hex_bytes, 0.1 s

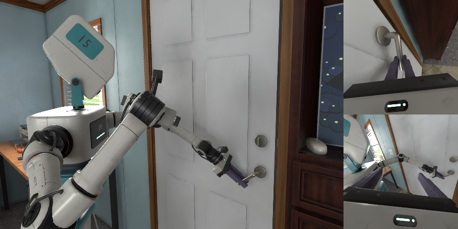R -64 110 801, -4 17 99, 92 40 -3, 128. L 340 519 1187, 74 67 -11, -44 35 -83, 18. Camera 1410, 0 15 99, 100 3 0

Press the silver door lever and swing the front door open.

8008008008008008000007E48BE76C7D57BB86FFFF
